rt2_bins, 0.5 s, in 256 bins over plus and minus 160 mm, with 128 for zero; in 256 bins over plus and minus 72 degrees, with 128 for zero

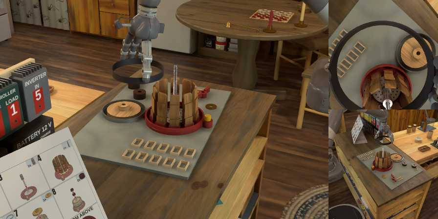R 712 190 262, 14 11 -98, 67 -74 2, 152, tips 0 -99 173, 30 90 178, 0 95 175, -30 91 177. Base. Camera 78 1393 806, 36 -81 -46, -91 -41 1

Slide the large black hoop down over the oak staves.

0 71 54 153 128 128 128 0 128 128 128 128 128 128 128 128 128 128 128 128 128 128 128
